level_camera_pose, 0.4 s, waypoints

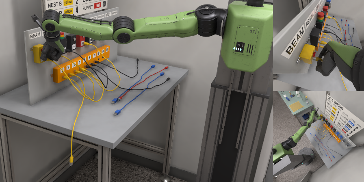R -368 471 1348, -47 88 -5, 47 30 83, 0, tips 15 38 105, 18 61 107, 7 45 63, -10 43 55. Base. Camera 676, 2 40 92, 100 -6 0
R408618587453588495547530583000t500500500i500500500m500500500r500500500 B500500500

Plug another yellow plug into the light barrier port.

Rt505516491i504483489m500500499r500499501
